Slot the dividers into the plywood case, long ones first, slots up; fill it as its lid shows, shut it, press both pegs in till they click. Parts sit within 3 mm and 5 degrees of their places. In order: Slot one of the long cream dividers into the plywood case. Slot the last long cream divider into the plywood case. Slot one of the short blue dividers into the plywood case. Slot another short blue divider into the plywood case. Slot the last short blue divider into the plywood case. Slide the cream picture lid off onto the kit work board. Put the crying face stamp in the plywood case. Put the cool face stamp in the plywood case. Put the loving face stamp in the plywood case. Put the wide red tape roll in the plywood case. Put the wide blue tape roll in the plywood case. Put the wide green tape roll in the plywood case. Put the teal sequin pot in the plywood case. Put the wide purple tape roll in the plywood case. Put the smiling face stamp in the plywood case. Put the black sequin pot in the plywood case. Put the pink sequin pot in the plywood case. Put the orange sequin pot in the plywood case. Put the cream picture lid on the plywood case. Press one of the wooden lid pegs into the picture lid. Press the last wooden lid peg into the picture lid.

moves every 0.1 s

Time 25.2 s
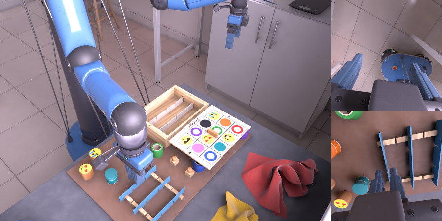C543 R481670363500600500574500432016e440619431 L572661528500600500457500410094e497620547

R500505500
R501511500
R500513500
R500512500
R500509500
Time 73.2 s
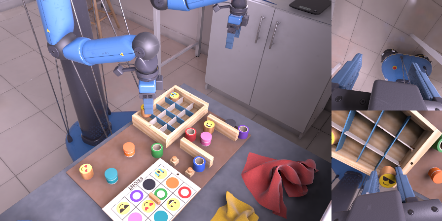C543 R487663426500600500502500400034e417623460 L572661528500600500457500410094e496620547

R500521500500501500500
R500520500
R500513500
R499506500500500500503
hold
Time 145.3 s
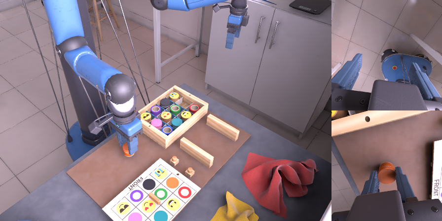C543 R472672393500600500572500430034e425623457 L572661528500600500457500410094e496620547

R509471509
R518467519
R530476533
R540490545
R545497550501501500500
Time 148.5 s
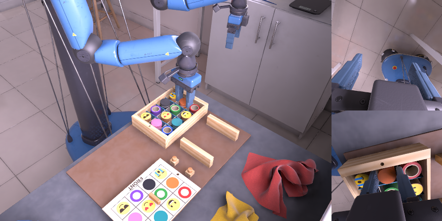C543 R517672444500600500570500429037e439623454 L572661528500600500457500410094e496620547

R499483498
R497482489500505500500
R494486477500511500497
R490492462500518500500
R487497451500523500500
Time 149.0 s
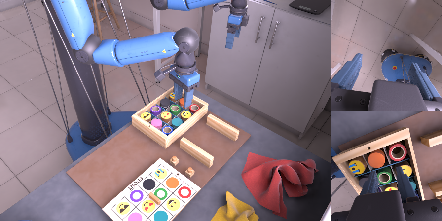C543 R515664434500600501558501419037e439623452 L572661528500600500457500410094e496620547

R485499446499526500500
R484500443499527500497
R484500443499527500500
R484500443499527501497
R485500443499527501500
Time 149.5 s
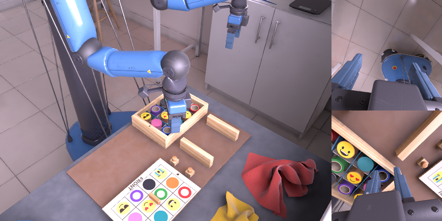C543 R506664403500600501512501401028e441622446 L572661528500600500457500410094e496620547

R485500443499527500500
R485500443499527500500
R484500443499526501500
R484499443499526501500
R485500444499527500500
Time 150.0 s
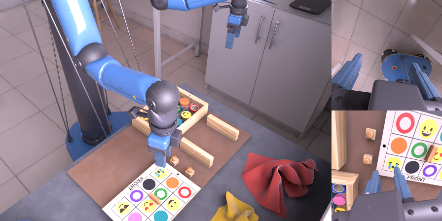C543 R498664372500600500462500407028e447618432 L572661528500600500457500410094e496620547

R486503447500525500500
R488506453500522500500
R492510469499515500500
R495513484499508500500
R498509494
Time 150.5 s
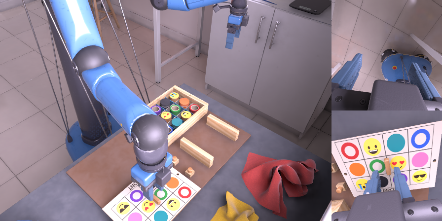C543 R493669352500600501433501426028e450612419 L572661528500600500457500410094e496620547

hold
hold
hold
R500502500
R500505500
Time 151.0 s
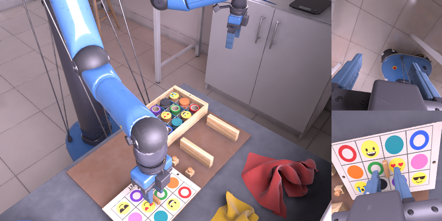C543 R493670351500600500433500426028e450612418 L572661528500600500457500410094e496620547

R500508501
R501510501
R500508500
R500504499
R500502500
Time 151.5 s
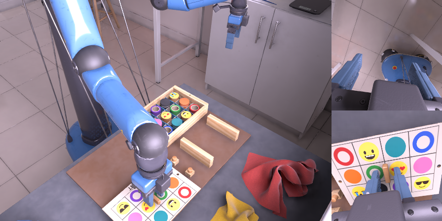C543 R493674351500600500433500426028e450612418 L572661528500600500457500410094e496620547

hold
hold
R500499500500500500471
hold
hold
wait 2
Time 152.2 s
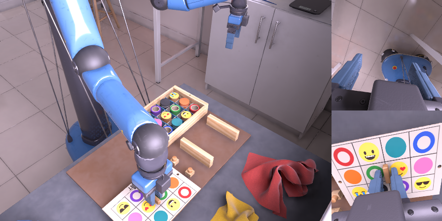C543 R493674351500600500433500426011e450612418 L572661528500600500457500410094e496620547

hold
hold
hold
R499491500
R499481500
R500474500
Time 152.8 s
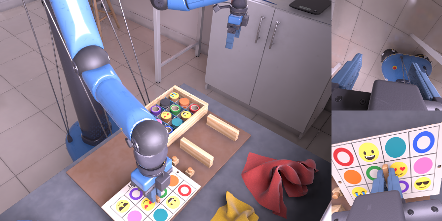C543 R493672351500600500433500426009e449612418 L572661528500600500457500410094e496620547

R501472506
R507480537499500500500
R513491569
R513498578
R512499573500500500500
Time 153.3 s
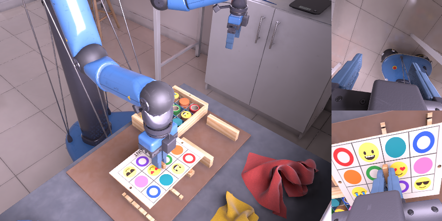C543 R497662375500600498433499426009e445619434 L572661528500600500457500410094e496620547

R512500569
R512501567
R511501567
R511501567500500500500
R511501562
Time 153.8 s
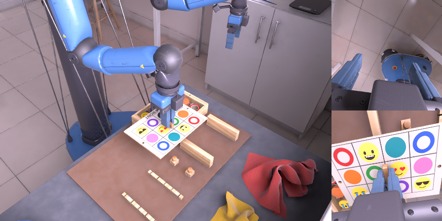C543 R502662408500600498433499426009e435623450 L572661528500600500457500410094e496620547

R509501554
R506503538
R504504522
R502503510
hold
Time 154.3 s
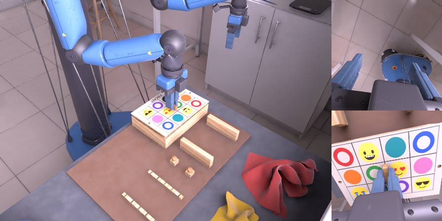C543 R506663429500600498433499426009e431623454 L572661528500600500457500410094e496620547

hold
hold
R500501501
R500502500
R500503500
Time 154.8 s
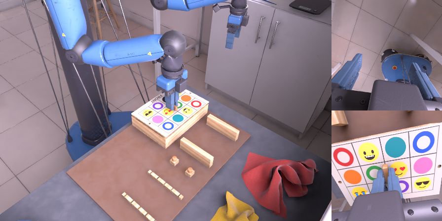C543 R506664430500600498433499426009e431623454 L572661528500600500457500410094e496620547

R500503500
R500502501
R500500502
R500501502
R500502501501500500500
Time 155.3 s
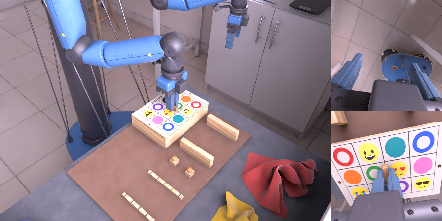C543 R506665430500600498433499426009e431623454 L572661528500600500457500410094e496620547

R499502500502500500500
R500502499
hold
hold
hold
R500500500
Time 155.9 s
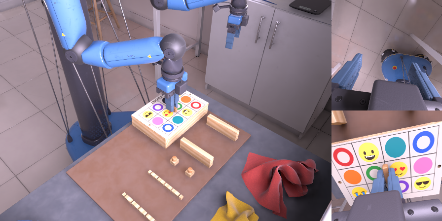C543 R506666430500600500433500426009e431623454 L572661528500600500457500410094e496620547

hold
hold
hold
R500499500
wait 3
R500499500500500500517
R500500500
hold
hold
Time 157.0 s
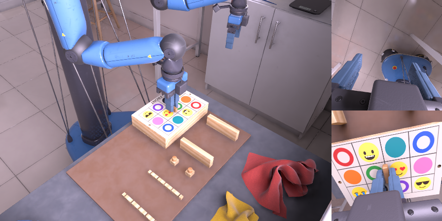C543 R506666430500600500433500426019e431623454 L572661528500600500457500410094e496620547

hold
hold
hold
R500495500
R500489500
R500488496500496500500
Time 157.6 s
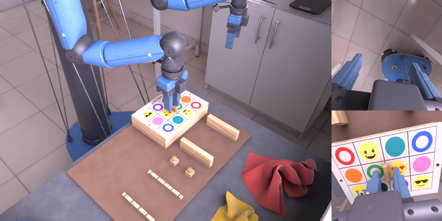C543 R506664430500600500433500426026e431623454 L572661528500600500457500410094e496620547

R500491489500489500500
R500495480500480500500
R500498470500470501497
R501500463500464501500
R501500460500461500500
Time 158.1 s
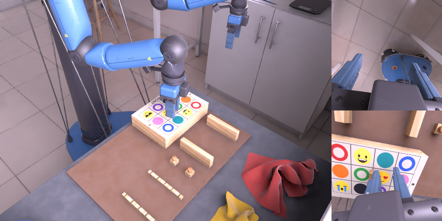C543 R506661417500600501471500404024e437623450 L572661528500600500457500410094e496620547

R501499458500460499500
R501499459499459500500
R501499459499459500500
R501500459499459500500
R501505461499462500500
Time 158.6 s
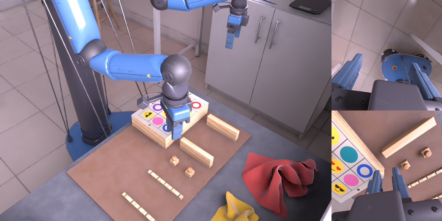C543 R507661394500600501546501411023e445620441 L572661528500600500457500410094e496620547

R500513467499467500500
R500519477499477500500
R500521489499489500500
R500515498
R500506501
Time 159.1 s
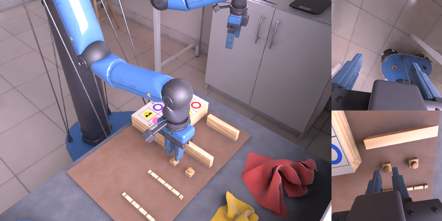C543 R507670384500600500574500433023e448619436 L572661528500600500457500410094e496620547

R500501501500500500500
hold
hold
R499501500
R499504500
R500508500
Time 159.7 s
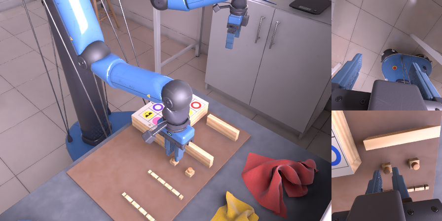C543 R507671384500600500574500433023e447619436 L572661528500600500457500410094e496620547

R500510500
R500508500
R500506500
hold
hold
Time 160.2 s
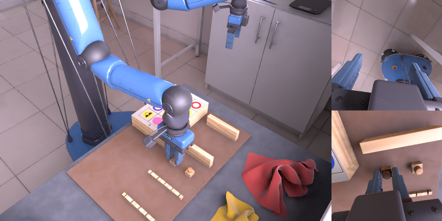C543 R507675384500600500574500433023e447619437 L572661528500600500457500410094e496620547

R500500500500500499477
R499500500
hold
hold
hold
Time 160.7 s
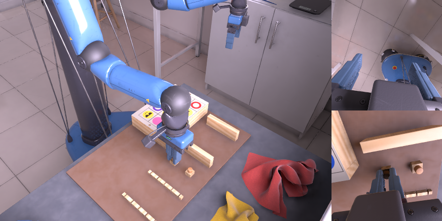C543 R507675384500600500574500433012e447619437 L572661528500600500457500410094e496620547

hold
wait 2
R500491500
R499480501
R495470508
R488467518
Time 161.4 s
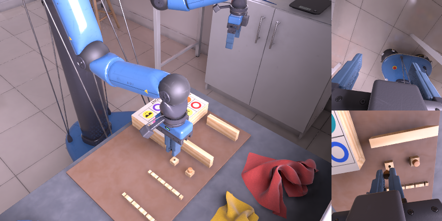C543 R506665386501600500574499433012e446619438 L572661528500600500457500410094e496620547

R477476533
R468488546
R466496549
R469500544
R478504531
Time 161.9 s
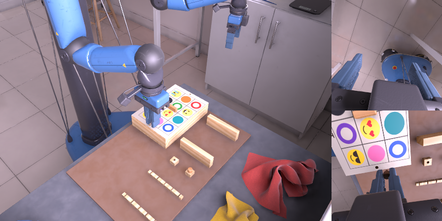C543 R490661408501600499574499433012e429623453 L572661528500600500457500410094e496620547

R488505518
R495503508
hold
hold
hold
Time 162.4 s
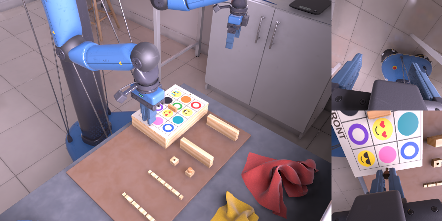C543 R488662411500600500574500433012e424623456 L572661528500600500457500410094e496620547

hold
R500502500
R500504499
R500504499
R500504500
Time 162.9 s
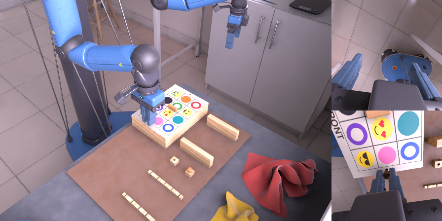C543 R488663411500600500574500433012e424623456 L572661528500600500457500410094e496620547

R500503500
R500502500
R500503500
R500504500
R500504500
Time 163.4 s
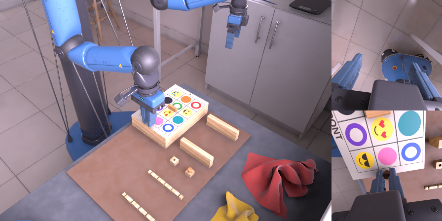C543 R488664411500600500574500433012e424623457 L572661528500600500457500410094e496620547

R500504500
hold
R500502500
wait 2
R500502500
R500504500
R500505500
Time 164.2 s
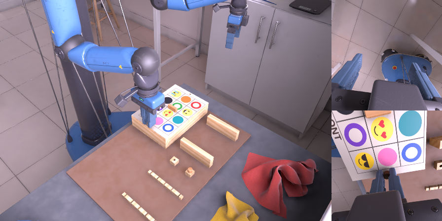C543 R488665411500600500574500433012e424623457 L572661528500600500457500410094e496620547

R500506500
R500507500
R500508500
hold
R500502500
R500501500
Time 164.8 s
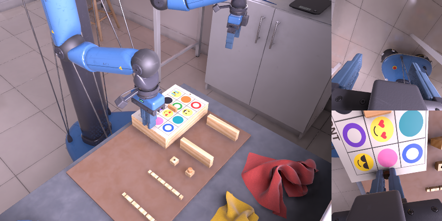C543 R488667411500600500574500433012e424623457 L572661528500600500457500410094e496620547

hold
hold
R500501500500500500510
hold
hold
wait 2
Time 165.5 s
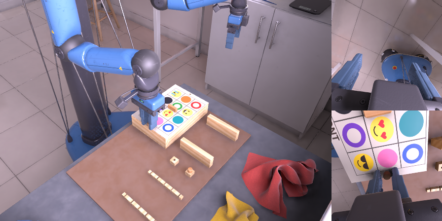C543 R488667411500600500574500433022e424623457 L572661528500600500457500410094e496620547

hold
R500495500
R500488500
R505486494
R513489483
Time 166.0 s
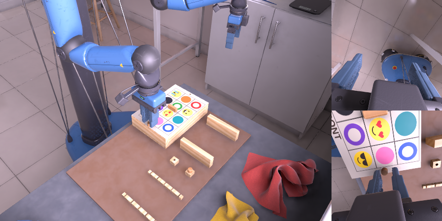C543 R488663410501600500574499433022e425624456 L572661528500600500457500410094e496620547

R524493470
R534497458
R541499450
R543499447
R540503450
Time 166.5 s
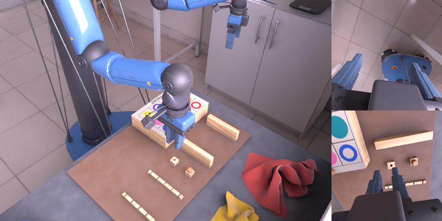C543 R510661385500600501574500433022e447619438 L572661528500600500457500410094e496620547

R534512456
R524518469
R512521485499500500500
R504517496
hold
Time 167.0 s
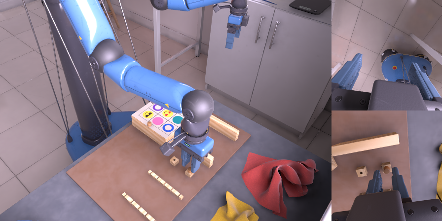C543 R519670374499600500574501433022e459612426 L572661528500600500457500410094e496620547

hold
hold
hold
R500503500
R499506499
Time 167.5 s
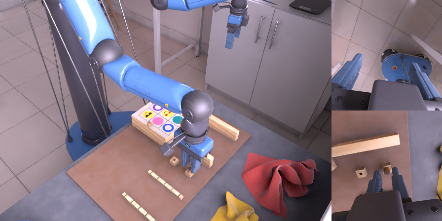C543 R518671374500600500574500433022e459613427 L572661528500600500457500410094e496620547

R499509500
R500510500
R500508500
R500504500
hold
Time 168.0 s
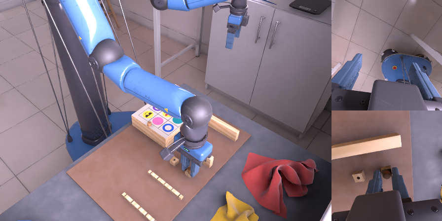C543 R518675374500600500574500433022e459613427 L572661528500600500457500410094e496620547

hold
R500500500500500500478
hold
hold
hold
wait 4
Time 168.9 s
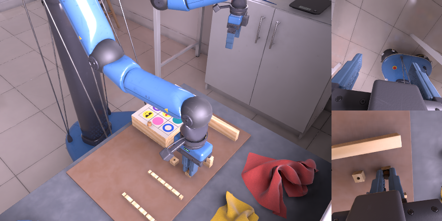C543 R518675374500600500574500433012e459613427 L572661528500600500457500410094e496620547

R500491500
R500481502
R500471509
R501466520
R502475539
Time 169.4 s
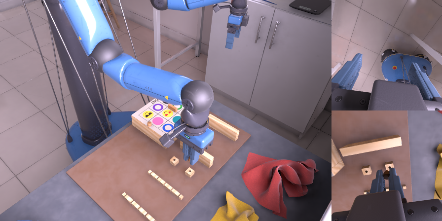C543 R519664378500600499574499433012e457614429 L572661528500600500457500410094e496620547

R503488556
R503496564
R504500566
R504501567
R504501567
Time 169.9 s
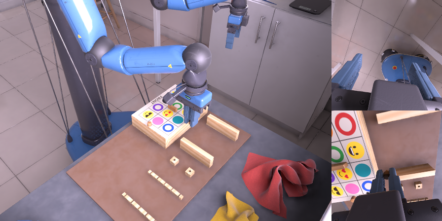C543 R520660408500600499574499433012e450620444 L572661528500600500457500410094e496620547

R503501567
R503501566
R503501560
R503502552
R502503536
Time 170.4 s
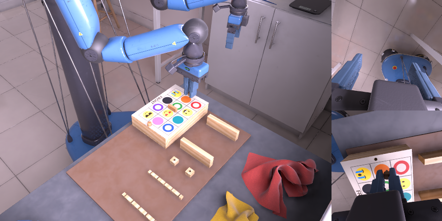C543 R522661444500600499574500433012e445622453 L572661528500600500457500410094e496620547

R501504521
R501503510
hold
R500500500
hold
hold
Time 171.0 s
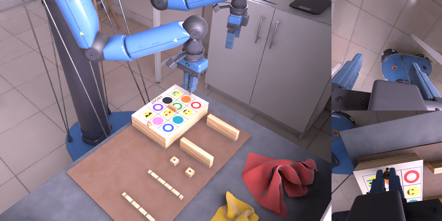C543 R522662450500600500574500433012e445622454 L572661528500600500457500410094e496620547

R500502500
R500504500
R500504499
R500504499
R500503500
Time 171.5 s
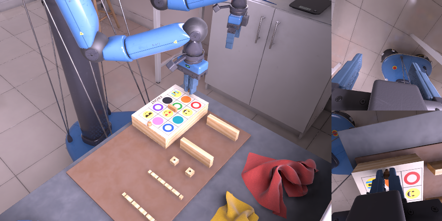C543 R522664450500600500574500433012e444622454 L572661528500600500457500410094e496620547

R500502500
R500503500
R500504500
R500504500
R500505500
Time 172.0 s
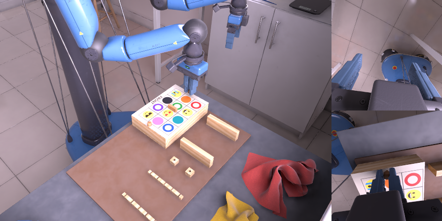C543 R522665450500600500574500433012e444622454 L572661528500600500457500410094e496620547

hold
hold
hold
R500504500
R500505500
R500506500
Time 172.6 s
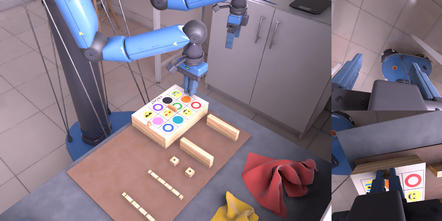C543 R522666450500600500574500433012e444622454 L572661528500600500457500410094e496620547

R500507500
R500508500
R500508500
R500503500
R500502500
hold
hold
R500500500
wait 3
